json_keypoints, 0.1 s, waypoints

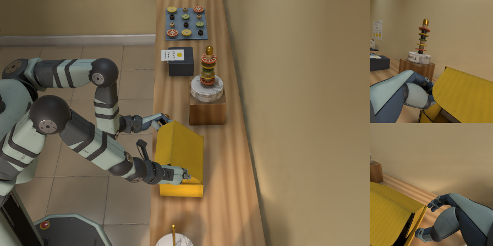R 558 -85 154, 8 50 -86, 99 -16 0, 50, tips 12 7 105, 20 69 105, 6 70 105, -8 34 55. L 558 143 102, 78 -45 -42, -56 -82 -16, 0, tips 13 -32 104, 19 -46 106, 5 -43 103, -8 -37 47. Base. Camera 542 -844 1219, 4 68 -74, 100 -6 0
{"right": {"points": [548.2, -144.5, 257.7, 523.2, -79.3, 154.0, 592.4, -90.5, 154.0], "thumb": [12.3, 7.0, 104.5], "index": [20.1, 69.3, 105.5], "middle": [5.7, 70.2, 105.2], "ring": [-8.2, 34.1, 55.1]}, "left": {"points": [463.6, 197.8, 152.4, 552.0, 135.0, 100.0, 563.3, 151.6, 103.3], "thumb": [12.6, -31.5, 104.3], "index": [18.6, -46.0, 105.8], "middle": [4.9, -43.0, 103.3], "ring": [-8.4, -36.6, 47.1]}, "base": [0.0, 0.0, 0.000]}

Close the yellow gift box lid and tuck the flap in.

{"right": {"points": [557.2, -134.5, 262.0, 524.0, -73.9, 157.2, 597.0, -82.0, 155.1], "thumb": [12.3, 5.1, 104.5], "index": [20.1, 69.9, 105.5], "middle": [5.7, 71.8, 105.2], "ring": [-8.2, 34.1, 55.2]}, "left": {"points": [464.3, 199.2, 152.2, 552.3, 136.2, 99.3, 563.5, 152.5, 102.4], "thumb": [11.4, -45.9, 98.6], "index": [16.8, -33.2, 100.2], "middle": [4.9, -42.0, 104.3]}, "base": [-0.2, -0.5, 0.000]}
